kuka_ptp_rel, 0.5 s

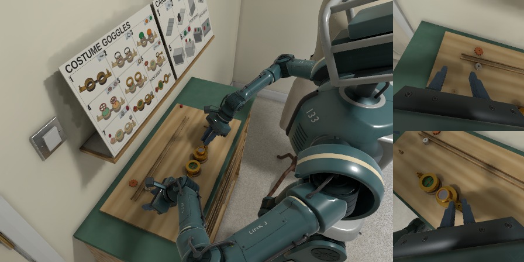R joints 54 48 -81 113 47 -50 -156, 458 -97 74, 41 42 -81, 73 -68 2, 17. L joints 76 54 -108 109 23 -53 -92, 531 242 82, 68 1 -73, 2 -100 1, 52. Torso joints 443. Base. Camera 196 625 911, 27 -65 -71, -92 -39 0

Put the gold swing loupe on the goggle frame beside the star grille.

R: PTP_REL {A1 -1.05, A2 -0.39, A3 -0.51, A4 -1.24, A5 -1.16, A6 1.33, A7 -0.07}
R: GRIP(10.6)
L: PTP_REL {A1 0.00, A2 0.03, A3 0.00, A4 0.07, A5 -0.04, A6 -0.04, A7 0.02}
